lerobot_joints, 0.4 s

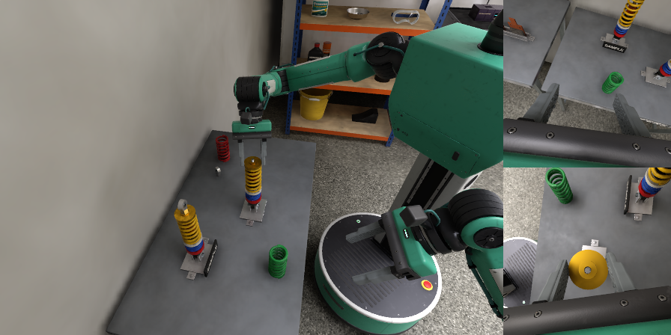R joints 41 54 -31 115 -101 89 -17, 553 -268 1005, 21 39 -90, 88 -48 0, 52. L joints 38 28 -23 128 -132 96 15, 566 136 1076, 57 -43 -70, -61 -79 0, 76. Torso joints 657. Base. Camera 872 259 1584, -37 -61 -70, -85 53 -2
{"right_j1.pos": 41.2, "right_j2.pos": 53.7, "right_j3.pos": -31.1, "right_j4.pos": 115.3, "right_j5.pos": -101.2, "right_j6.pos": 89.4, "right_j7.pos": -16.8, "right_grip.pos": 47, "left_j1.pos": 38.3, "left_j2.pos": 28.1, "left_j3.pos": -23.4, "left_j4.pos": 127.8, "left_j5.pos": -132.3, "left_j6.pos": 95.8, "left_j7.pos": 14.5, "left_grip.pos": 69, "t1.pos": 657.1, "forward.pos": 0.0, "left.pos": 0.0, "turn_left.pos": 0.0}

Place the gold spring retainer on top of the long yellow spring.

{"right_j1.pos": 40.8, "right_j2.pos": 53.8, "right_j3.pos": -31.2, "right_j4.pos": 115.5, "right_j5.pos": -101.6, "right_j6.pos": 89.0, "right_j7.pos": -16.9, "right_grip.pos": 65, "left_j1.pos": 38.4, "left_j2.pos": 28.1, "left_j3.pos": -23.3, "left_j4.pos": 127.8, "left_j5.pos": -132.2, "left_j6.pos": 95.9, "left_j7.pos": 14.6, "left_grip.pos": 69, "t1.pos": 656.9, "forward.pos": 0.0, "left.pos": 0.0, "turn_left.pos": 0.0}
